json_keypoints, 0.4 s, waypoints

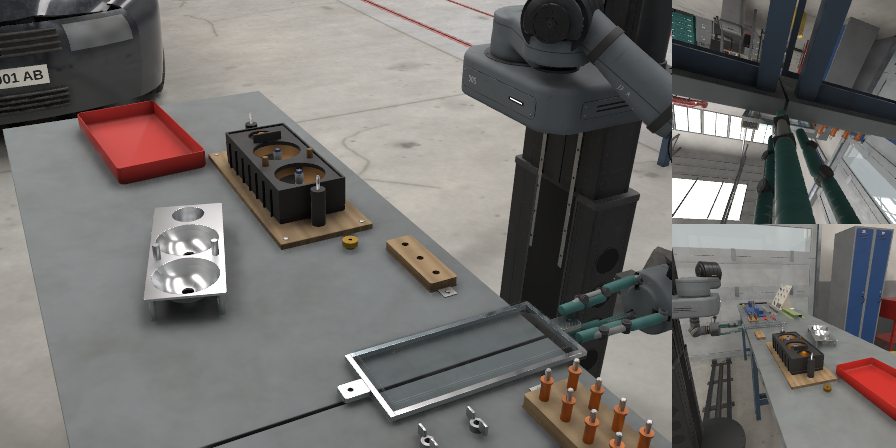R 253 410 4, 100 0 1, 1 54 -84, 38. Base. Camera 946 1074 667, -37 -80 -48, -91 42 0
{"arm": {"points": [133.5, 410.0, 3.3, 253.3, 394.1, 28.3, 253.6, 425.7, -20.4]}, "base": [0.0, 0.0, 0.000]}

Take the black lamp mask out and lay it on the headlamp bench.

{"arm": {"points": [95.7, 410.7, 35.0, 215.5, 394.7, 60.2, 215.9, 426.3, 11.5]}, "base": [0.1, -0.1, 0.000]}
